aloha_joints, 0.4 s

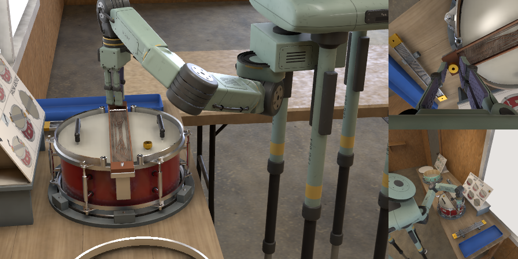R joints -48 107 63 112 63 107 142, 610 -86 1008, 0 0 -100, 56 83 0, 26. Torso joints 594. Base. Camera 826 1581 1658, -23 -88 -41, -97 25 1
[-0.829, 1.867, 1.102, 1.953, 1.100, 1.865, 2.471, 0.22, 0.594, 0.000, 0.000, 0.000]

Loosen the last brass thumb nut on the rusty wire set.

[-0.823, 1.868, 1.097, 1.944, 1.098, 1.874, 2.855, 0.10, 0.593, 0.000, 0.000, 0.000]
